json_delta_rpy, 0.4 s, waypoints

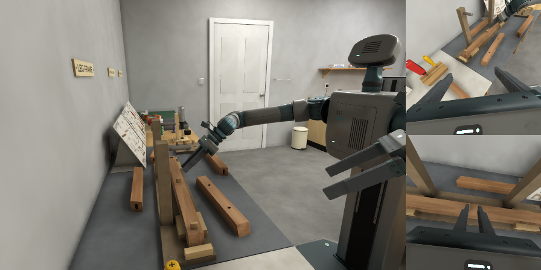R 783 -195 125, 74 -1 -68, -1 -100 0, 26. L 535 327 281, 56 -52 -64, -71 -70 -5, 128. Base. Camera 935 692 514, -25 -93 -26, -97 26 -1

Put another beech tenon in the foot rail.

{"right": {"position": {"x": -40.6, "y": -113.4, "z": 10.0}, "rotation": {"roll": 0.3, "pitch": -0.1, "yaw": 0.3}, "grip": 0.30}, "left": {"position": {"x": 0.4, "y": -0.9, "z": 0.2}, "rotation": {"roll": -0.1, "pitch": -0.4, "yaw": 0.0}}, "base": {"forward": 0.1, "left": 0.0, "turn_left": 0.0}}
